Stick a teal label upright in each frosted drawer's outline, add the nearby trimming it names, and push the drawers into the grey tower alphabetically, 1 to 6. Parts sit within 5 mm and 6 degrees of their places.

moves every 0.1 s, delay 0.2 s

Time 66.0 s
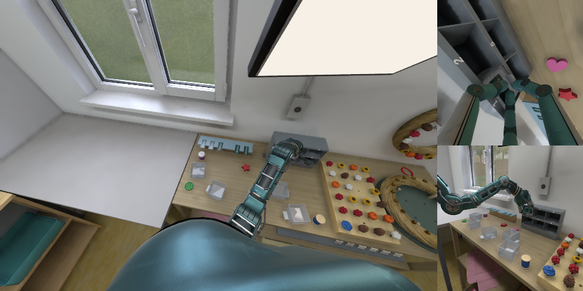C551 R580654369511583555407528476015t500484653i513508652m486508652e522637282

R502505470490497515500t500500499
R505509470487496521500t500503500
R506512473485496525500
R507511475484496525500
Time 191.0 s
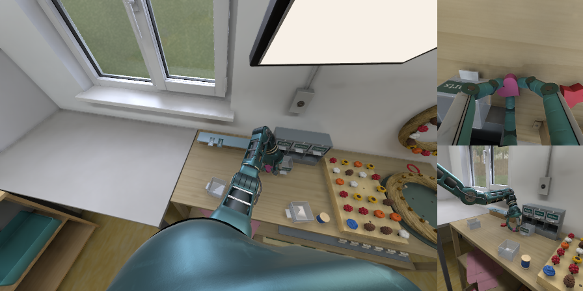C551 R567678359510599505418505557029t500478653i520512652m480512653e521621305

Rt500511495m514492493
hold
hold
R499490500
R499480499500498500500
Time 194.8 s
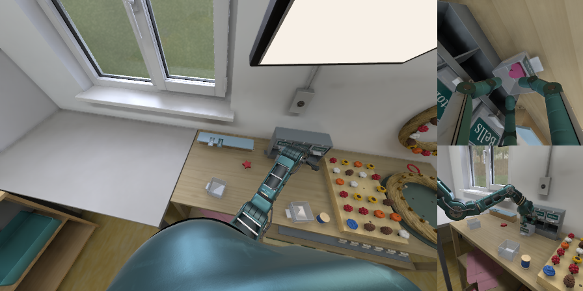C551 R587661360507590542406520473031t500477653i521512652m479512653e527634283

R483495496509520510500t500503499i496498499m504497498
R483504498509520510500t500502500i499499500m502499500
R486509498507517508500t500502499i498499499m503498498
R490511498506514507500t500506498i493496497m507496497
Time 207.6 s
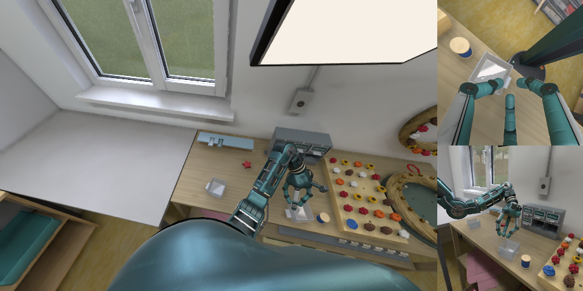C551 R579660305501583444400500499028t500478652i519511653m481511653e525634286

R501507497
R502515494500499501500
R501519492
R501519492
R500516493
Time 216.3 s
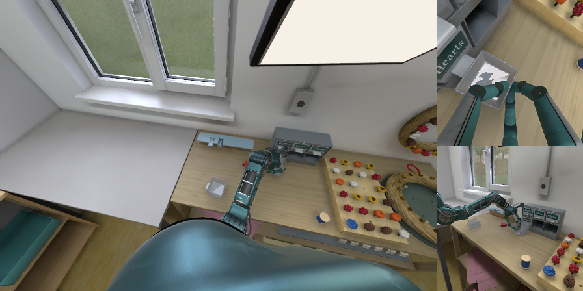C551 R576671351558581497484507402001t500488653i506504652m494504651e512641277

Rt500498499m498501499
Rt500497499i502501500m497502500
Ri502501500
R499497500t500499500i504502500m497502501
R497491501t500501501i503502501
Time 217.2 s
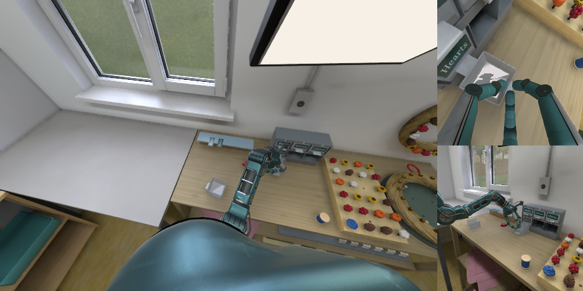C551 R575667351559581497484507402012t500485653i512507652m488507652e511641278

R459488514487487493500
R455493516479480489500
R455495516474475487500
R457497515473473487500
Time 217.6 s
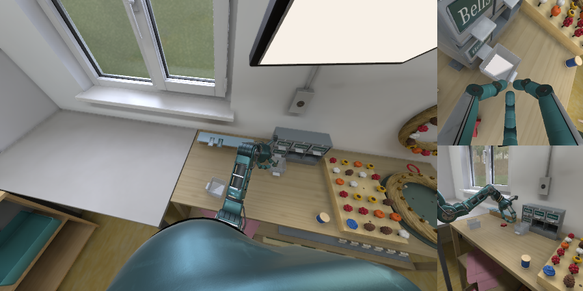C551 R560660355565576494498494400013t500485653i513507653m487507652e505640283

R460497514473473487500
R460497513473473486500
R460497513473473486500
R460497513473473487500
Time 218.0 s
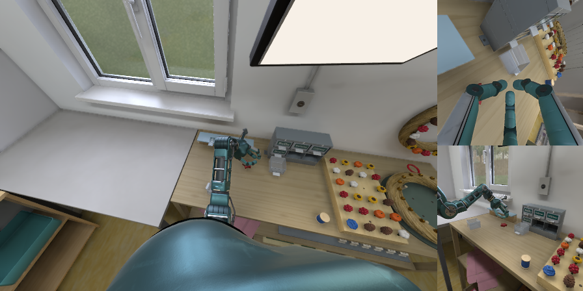C551 R544658361580560495527458413013t500485653i513507653m487507652e499639286

R461497513473473487500
R461497513473473486500
R461497513473473486500
R461497513473474487500
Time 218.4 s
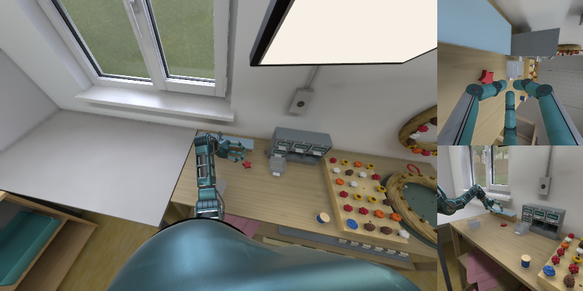C551 R525656367590541512542420458013t500485653i513507653m487507652e489636290

R462496512474475487500
R464496511475476488500
R466497511478478489500
R467496512481481490500
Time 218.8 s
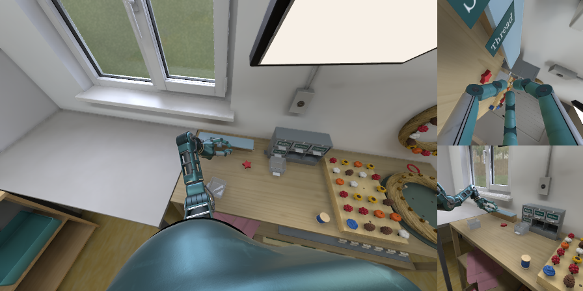C551 R511655372590532530533405502013t500485653i513507653m487507652e483633293

R469497511485485492500
R472497510490490495500
R476497508494494498500
R482498506497497499500
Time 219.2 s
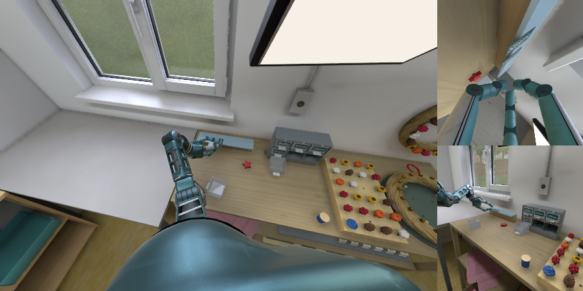C551 R495653378583529547511408538013t500485653i513507653m487507652e474628298

R489499504
R495499502
hold
hold
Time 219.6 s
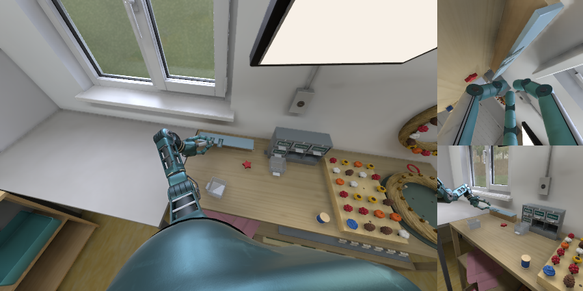C551 R488652380582530550508409542013t500485653i513507653m487507652e471625300

hold
hold
R501506503498500500500t500495500i505503500m495503500
R501511506497500501500t500489500i509505500m491505500
R501514508496500501500t500489500i510506500m490506500
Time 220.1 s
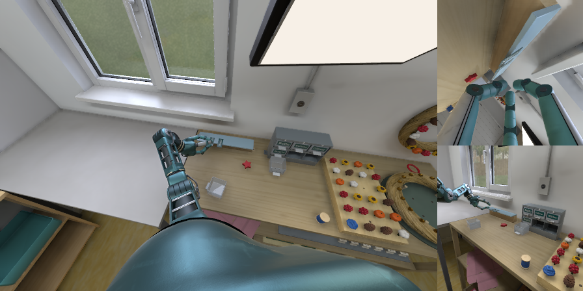C551 R488653381582530549508410542015t500484653i514508652m486508652e471624301

R502516508495500501500
R502514510496500501500
R502509513497500501500
R502504513
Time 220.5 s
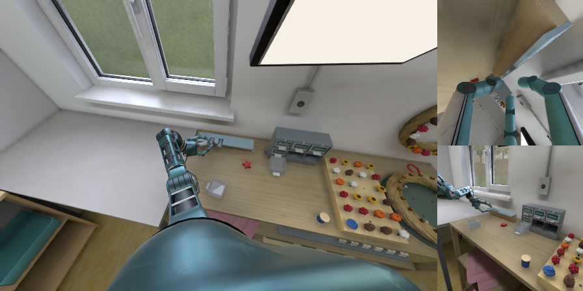C551 R489659384581534547509412547036t500474653i523513652m477513652e470621304

R502501510
hold
R500500501
hold
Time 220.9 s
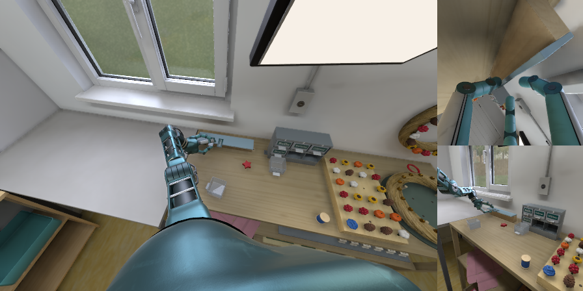C551 R489661388581535546510413549038t500473653i524514653m476514652e469613310

R500500500
Rt500504500i497499500m502499500
R500500500t500506500i496497500m504498500
R499500499
R499500498t500506500i495497500m504497500
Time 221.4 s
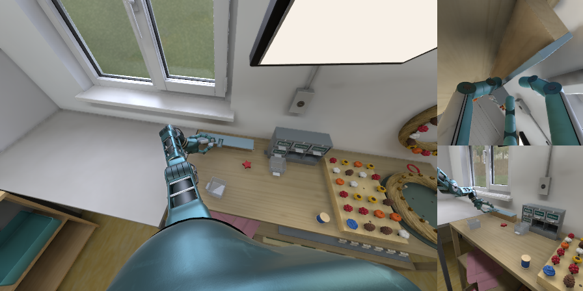C551 R489661388581535547510413549033t500476653i522513653m478513652e470613310

R499500498t500506500i495497500m504497500
R500501498t500506500i495497500m504497500
R500500498t500506500i495497500m504497500
R500500498t500506500i495497500m505497500
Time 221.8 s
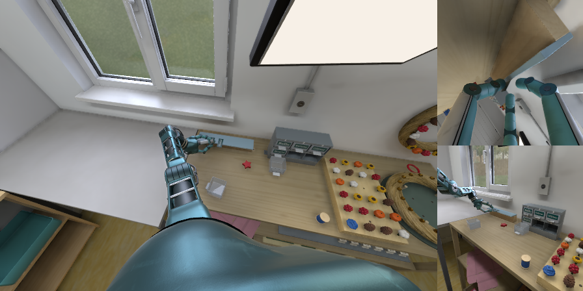C551 R489661388581535547510413549021t500483653i516509653m482510653e470614310

R499500498t500506500i495497500m505497500
R499501498t500506500i495497500m505497500
Rt500502500i495497500m505497500
R500500498t500500499i495497499m505497499
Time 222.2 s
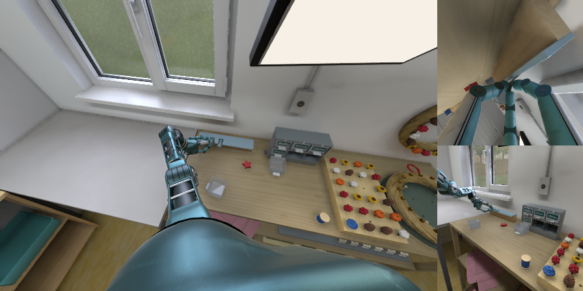C551 R489661387581535547510413549008t500490653i511506653m488507653e470615309

R500500498i499500499m505497499
R500501497m505497500
R499500497
Rt500503498i496498498m502499498
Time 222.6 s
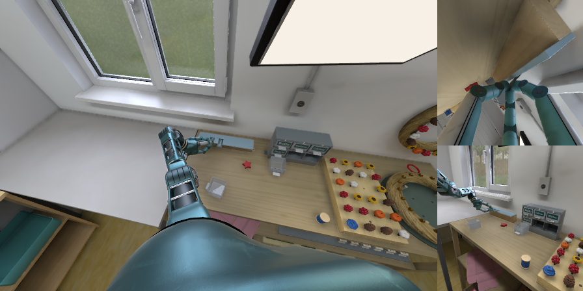C551 R489662386581535547510413549004t500489653i510506653m493504653e470616308

Rt500504498i495497498
R500496499501501500500
R500493500502501500500m501499499
R500490502503500499500
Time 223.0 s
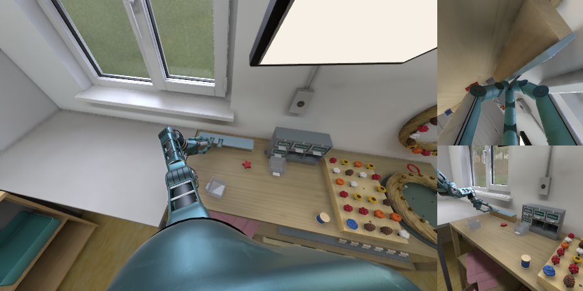C551 R489661386581535547510413548002t500489653i509505653m494504652e470616308

R500488502504500499500i497498499
R500484501507500498500
R500482500509500498500
R500488499507500499500
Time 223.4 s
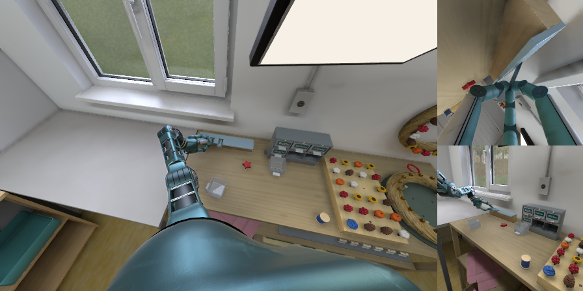C551 R489656387582531549509410542002t500489653i508504652m493504652e470618306

hold
R501499500
hold
hold
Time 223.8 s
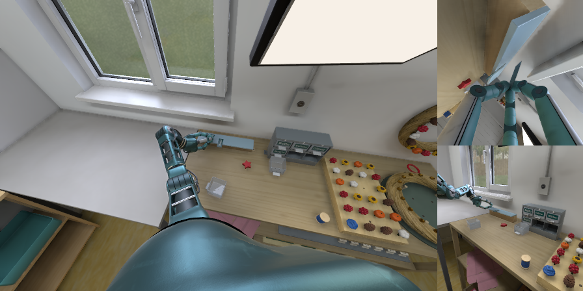C551 R489653387582527551508407537002t500489653i508504653m493504652e470621304

R508500495500501500500t500503499m501499500
R516499488501502501500t500501500i499500500m501500500
R526499482504503503500t500499500i501500500m499500500
R534498477507505507500t500498500i501501500m499501500
R542499473513510513500t500498500i502501500m498501500
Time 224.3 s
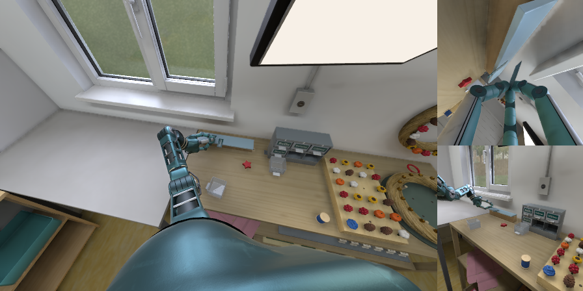C551 R494652384582528549510407535002t500489653i508505653m493504652e475626299

R547500469518514519500t500497500i503501500m497502500
R549501467521516521500t500494500i506503500m494503500
R550503466522518522500t500492499i506504500m493504500
R550505466523518523500t500493500
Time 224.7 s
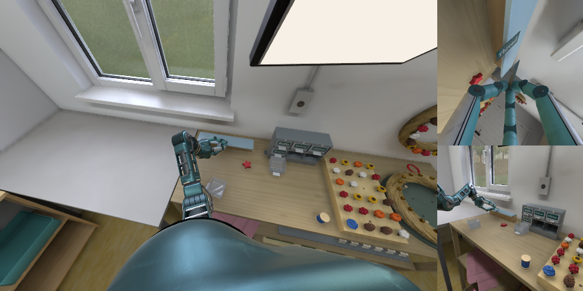C551 R509653374583535544530406517006t500487653i510506653m492505652e484635290

R551507467524518524500t500495500
R550508467524517523500t500498500
R550508467524517522500
R549508465523517522500
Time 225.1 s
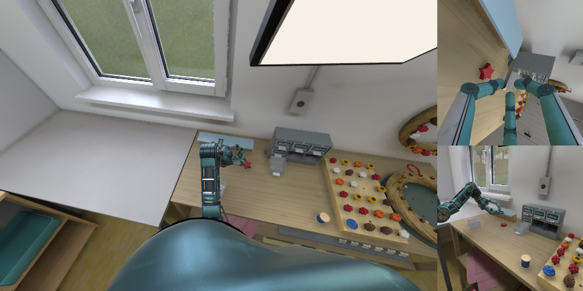C551 R533656357577552537562428471021t500478653i516509653m485509652e499645271

R547508465523517523500t500501500
R543510469523514522500t500502500
R540513475522512520500
R536516481516508515500t500502500
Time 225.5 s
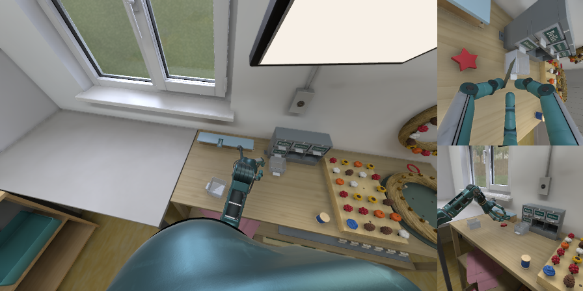C551 R551659345568563538569461439022t500478652i516509653m485509652e502648259

R533518486510505510500
R526519493504502506500
R520518498t500501500
R512516501
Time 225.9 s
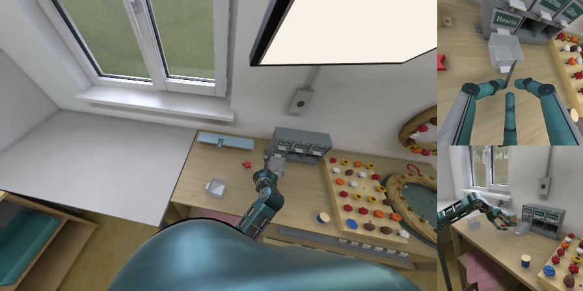C551 R568667336557568546565496425020t500481652i516509653m485509652e503648252

R506512504499501500500
R502506503
R500502502500500500500
hold
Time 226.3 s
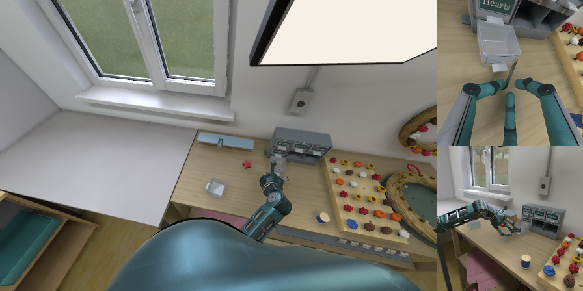C551 R573673336557569545565496424020t500481652i516509653m485509652e505648254

hold
R499501507500497499500
R499502513500493498500t500499500
R500502515500488499500
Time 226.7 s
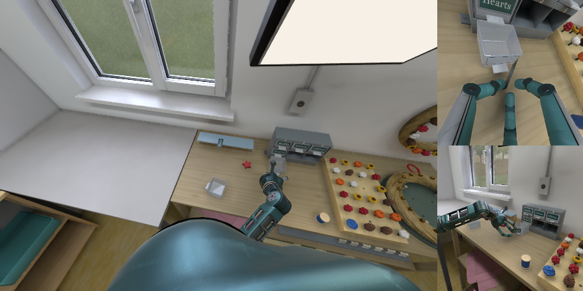C551 R573673337556569546566497425020t500481652i516509653m485509652e505648254

R501501513500484500500
R501500510500484500500
R501499508500486500500
R502499507500489500500
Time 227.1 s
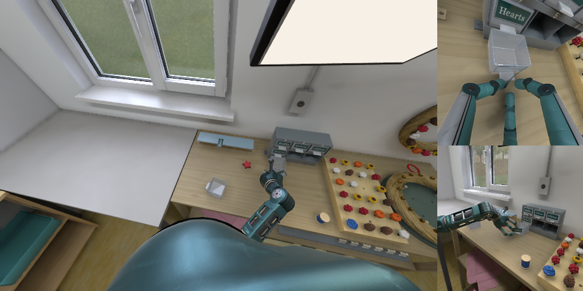C551 R573674343548568556578495438020t500481652i516509653m485509652e511647258

R502500505499492500500
R502500504
R502500503500498500500
R503500503500496500500t500501500
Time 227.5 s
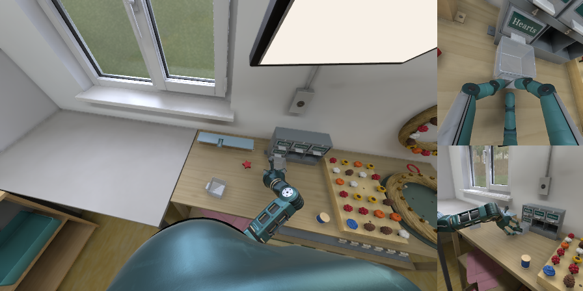C551 R573673346540568562586495450020t500480652i516509653m485509652e515646261

R503500502500494500500
R503500502500492500500
R502500502499492500500i502501501
Ri503502501
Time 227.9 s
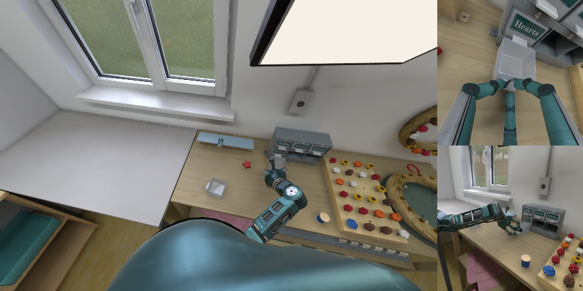C551 R574673347535568564590495456019t500481653i514508652m485509652e519644263

R500500502500498501500i504503502
Ri505503502
Ri506503502
R500500500
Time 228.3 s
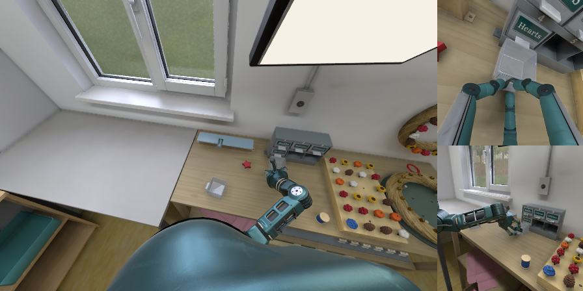C551 R574673347531568566592495462018t500480653i513508651m485509652e520644264

Rt500502499i507504503
hold
Ri507504503
Rt500499499i509505503m497501500
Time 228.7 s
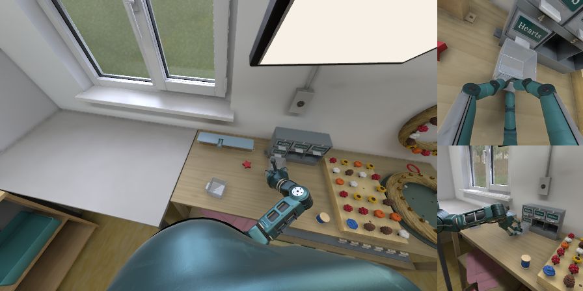C551 R574673346531569566592496462019t500481652i514508651m485509652e520644263

R500500503500500501500t500492500i515509503m493504501
R500501504501500503500t500489500i518510503m492505501
R500500503501500505500t500489500i520511503
R500500503501500505500t500491500i522512504m497502500
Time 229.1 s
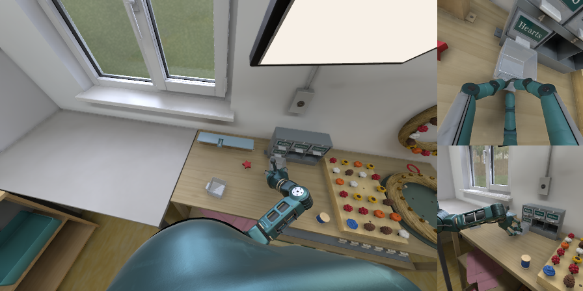C551 R574674347530569566592497461024t500478652i514508650m481511652e521644264

R500500503501500504500i522513505
R501499504501500504500t500499501i517510505
Rt500503501i507504504
Rt500504500i504502503
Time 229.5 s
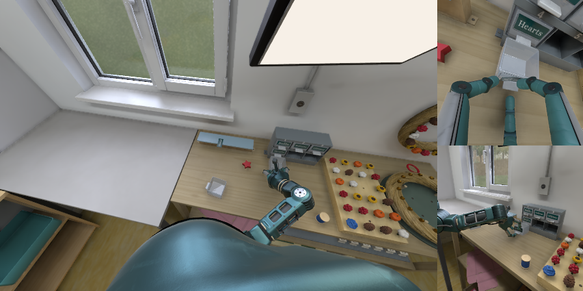C551 R574674347525570567592504461039t500467652i521512650m477514653e522643264

Rt500502499i503502502m502499499
Rt500503500i504502502m500500499
Rt500502500i506504503
R499500500i507504503m499501500
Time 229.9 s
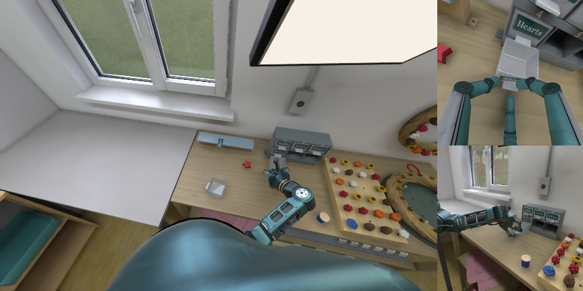C551 R574674347524570567592505461034t500471652i518510649m477513652e522643264

R496499496i509505504
R495499491500500498500i509505504
R495498488499500496500i508504503
R495495484499499495500i501501500
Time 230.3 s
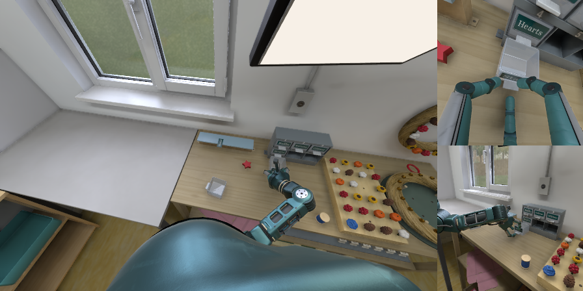C551 R573673345525570567592505461037t500473652i523513652m477514652e520644262

R496493482499500495500i498499499
R498495487499500496500i496498499
R499498495
hold
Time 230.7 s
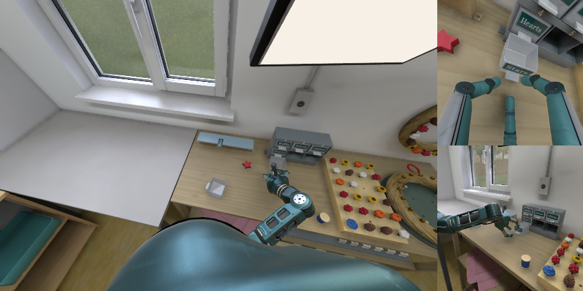C551 R571671338529569566592498461040t500473652i526515653m477514652e516646259

hold
R495494500500499499500t500495500i504502499m496503500
R491488500500497495500t500492500i507504499m493504500
R487490503500492488500i506504500
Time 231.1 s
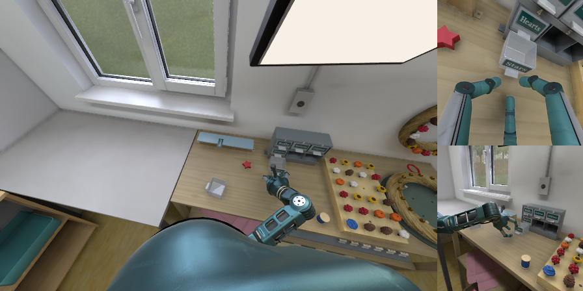C551 R571671338530569566592497462038t500473652i524514653m476514652e516646258

R487495507499487480500
R488498509499482474500
R489499508499478470500
R490499507498476469500
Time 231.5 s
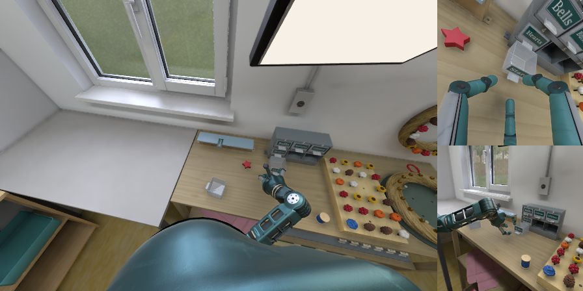C551 R566667340535562570594476475053t500465652i530517653m470517652e512647258

R491499507498475469500
R492500507497474470500
R493500507497473471500
R493499508496472472500
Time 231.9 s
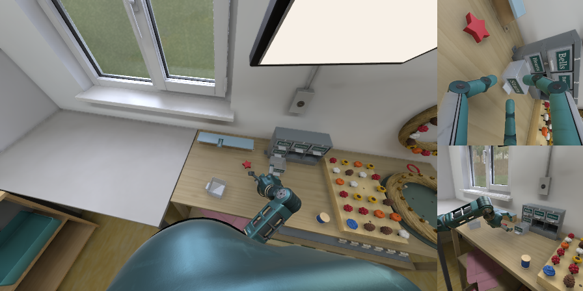C551 R562667343532548581576436508053t500465652i530517653m470518652e509647257

R493499508495471473500
R493498507494471474500
R493498507494470475500
R493499508493470476500
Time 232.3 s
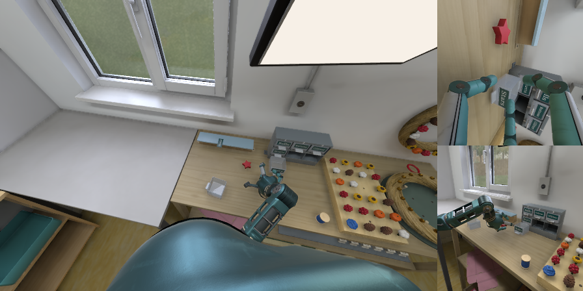C551 R559666346518543588541415533053t500465652i530517653m470518652e510647259

R493499508492470476500
R493498508492470477500
R493498508491470478500
R493498509490471479500
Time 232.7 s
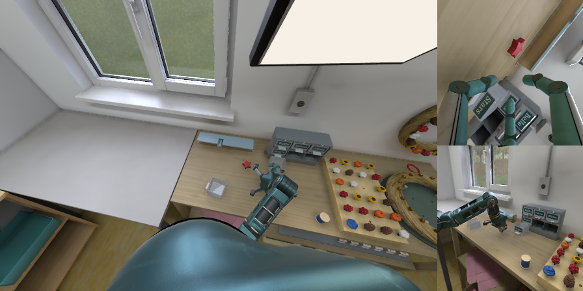C551 R555666349495550587490413549053t500465652i530517653m470518652e514645264

R493498509489471479500
R492497508488471479500
R492498508487471480500
R492498509486472481500
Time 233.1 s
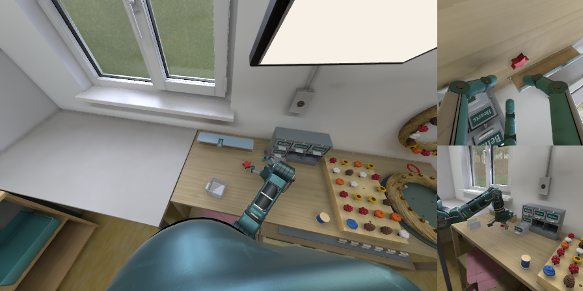C551 R552665353478566572443431545054t500465652i530517653m470518652e517642272

R492498509486472481500
R492498509485473482500
R492498509484474482500
R491498509485476483500
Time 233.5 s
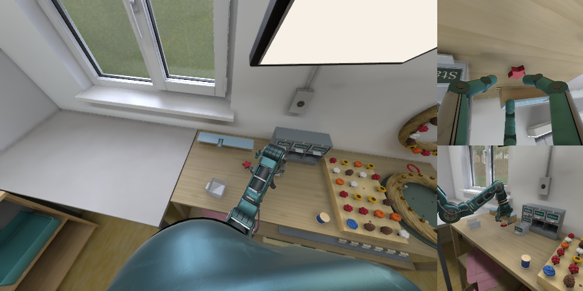C551 R548665356475587543409464521054t500465652i530517653m470518652e517637284

R491499509486478485500
R491500508486482487500
R491500508488484488500
R490501509490487490500
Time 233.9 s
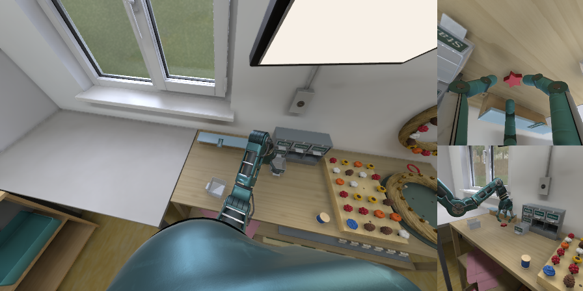C551 R545665359487598515401488494054t500465652i530517653m470518652e513633293

R489503510493490493500
R491506508496495496500
R495508505499498498500
R498506502
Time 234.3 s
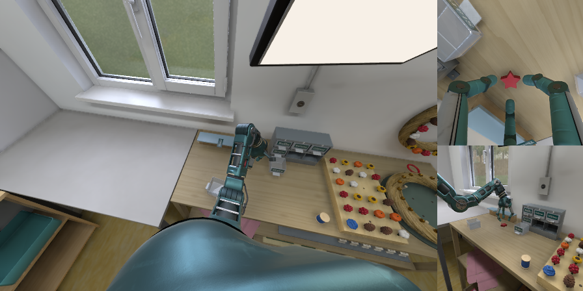C551 R541666362499600501403499477054t500465652i530517653m470518652e509630298

R499503500
hold
hold
R500507500
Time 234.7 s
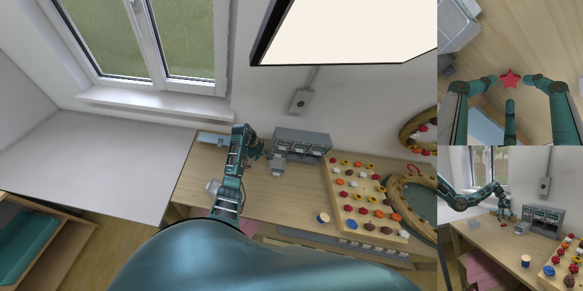C551 R540668363500600500403500476054t500465652i530517653m470518652e509631298

R500515500499499500500
R500519500
R500518500
R500515500
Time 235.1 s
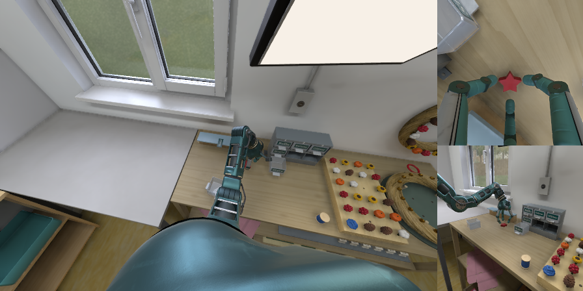C551 R540673363500600499403500476054t500465652i530517653m470518652e508631297

R500511500
R500506499
hold
R500500500
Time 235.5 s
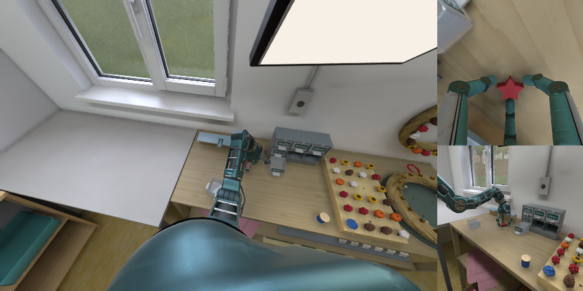C551 R540678363500600499403500476054t500465652i530517653m470518652e508632296

hold
Rt500503500i497498500m502499500
Rt500508500i492496500m506496500
Rt500512500i489494500m510495500
Rt500512500i489494500m510495500
Rt500505500i495497500m509495500
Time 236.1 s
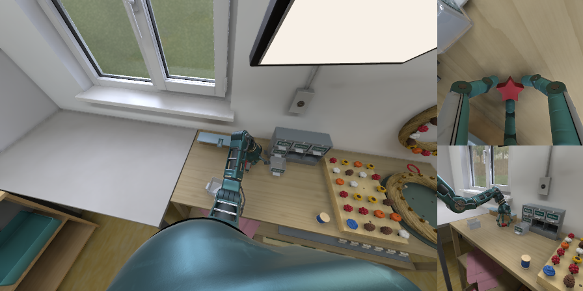C551 R540678363500600499403500476041t500472652i524514653m474515652e508632296

Rt500501499i497498498m502499499
Rt500505497i492496496m507496496
Rt500510496i487493494m512493494
Rt500510496i486492493m515492493
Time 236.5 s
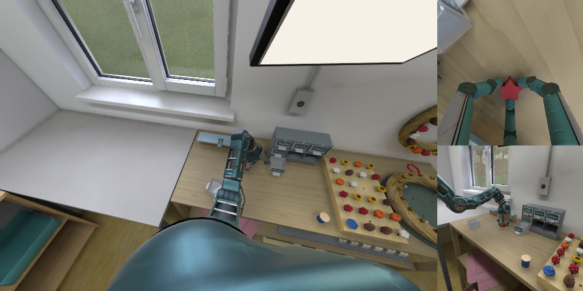C551 R540678363500600500403500476033t500476652i521512652m477514653e508632296

hold
Ri488494494
Rm514492494
Ri489494495
